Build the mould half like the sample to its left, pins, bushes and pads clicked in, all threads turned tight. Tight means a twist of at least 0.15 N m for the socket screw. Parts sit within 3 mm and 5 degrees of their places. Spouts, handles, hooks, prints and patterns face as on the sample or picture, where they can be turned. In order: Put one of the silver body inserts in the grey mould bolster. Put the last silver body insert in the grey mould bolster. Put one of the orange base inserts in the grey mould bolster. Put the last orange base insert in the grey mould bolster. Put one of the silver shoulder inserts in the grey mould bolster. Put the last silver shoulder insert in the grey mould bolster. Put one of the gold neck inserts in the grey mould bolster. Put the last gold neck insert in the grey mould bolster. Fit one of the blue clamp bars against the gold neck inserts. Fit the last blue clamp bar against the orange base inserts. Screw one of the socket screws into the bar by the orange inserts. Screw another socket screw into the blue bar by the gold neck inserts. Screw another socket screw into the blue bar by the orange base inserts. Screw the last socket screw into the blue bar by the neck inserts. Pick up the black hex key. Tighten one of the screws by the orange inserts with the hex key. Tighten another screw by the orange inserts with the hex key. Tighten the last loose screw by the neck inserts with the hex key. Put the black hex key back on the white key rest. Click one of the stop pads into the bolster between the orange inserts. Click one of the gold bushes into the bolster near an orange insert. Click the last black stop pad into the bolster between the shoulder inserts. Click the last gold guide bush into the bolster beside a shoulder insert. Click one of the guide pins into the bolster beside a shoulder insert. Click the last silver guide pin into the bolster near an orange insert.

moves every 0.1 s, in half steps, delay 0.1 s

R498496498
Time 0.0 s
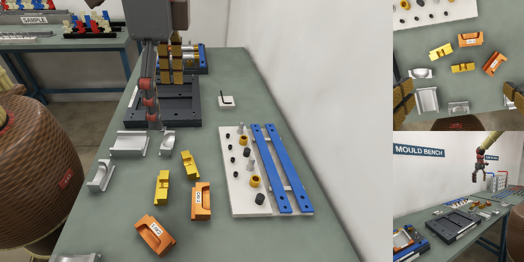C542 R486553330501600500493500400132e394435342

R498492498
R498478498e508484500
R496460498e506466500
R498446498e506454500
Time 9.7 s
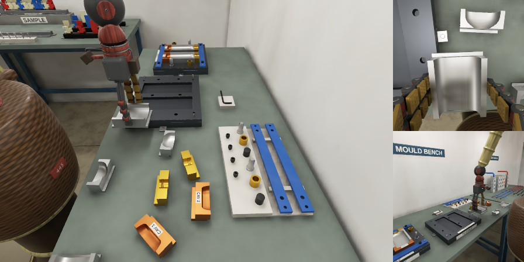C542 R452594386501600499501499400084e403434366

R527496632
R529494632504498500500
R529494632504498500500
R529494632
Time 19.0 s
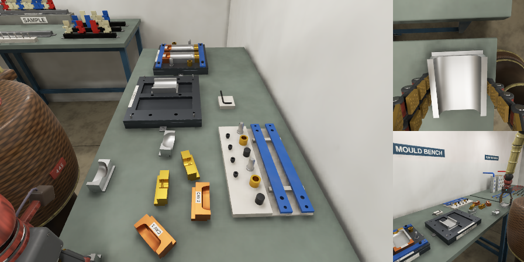C542 R441612274500600500400500495084e408448303

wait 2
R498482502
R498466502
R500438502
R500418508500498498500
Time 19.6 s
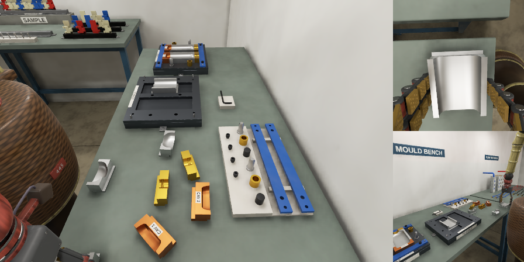C542 R441609274500600500400500495085e405444305

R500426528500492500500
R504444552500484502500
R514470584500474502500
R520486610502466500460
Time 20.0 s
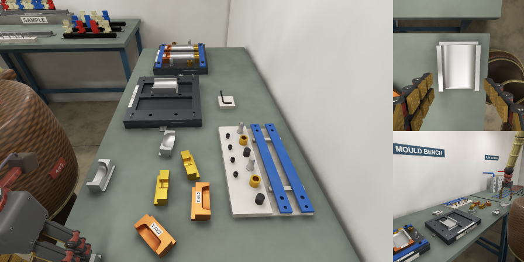C542 R442595281501600499401500487076e400435316

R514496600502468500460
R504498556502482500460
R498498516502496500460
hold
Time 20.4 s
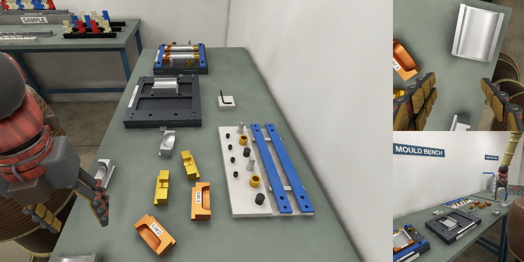C542 R445595297500600499405500470073e400434322

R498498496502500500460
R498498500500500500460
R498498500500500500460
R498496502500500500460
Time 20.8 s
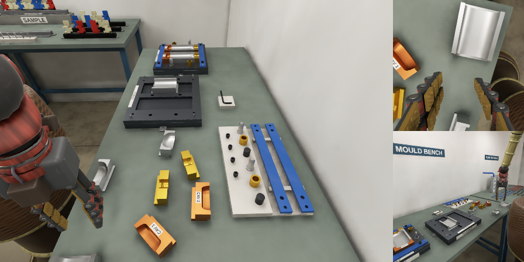C542 R445595297500600500404500471043e401434322

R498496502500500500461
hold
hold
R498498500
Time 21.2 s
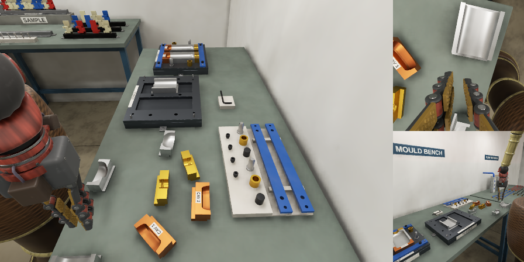C542 R445594297500600500404500470012e400434322

R498498500500500500540
R496500490500504500540
R496502478500508500540
R492506452500516500540
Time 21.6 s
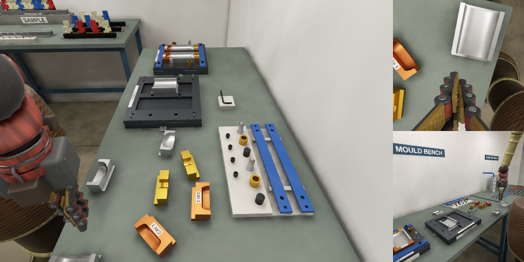C542 R445595295500600500404500472000e401435321

R488512428500524500540
R488522416500526500540
R490528422498526500540
R492524444498518500540
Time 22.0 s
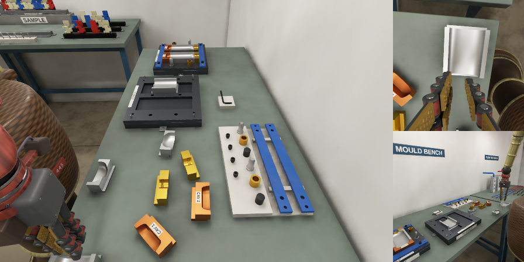C542 R443599281500600501401500488030e403439311

R494516470498510500540
R496506492498504500540
R498500500498502500540
R498496502498500500540
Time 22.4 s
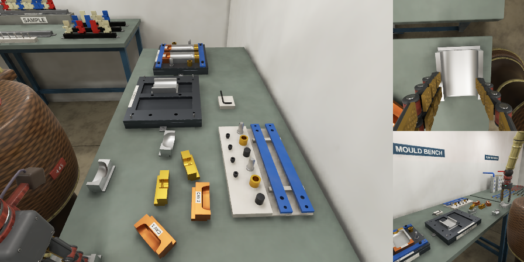C542 R442602275500600500400500495066e404441308

R498496502498500500534
hold
hold
hold
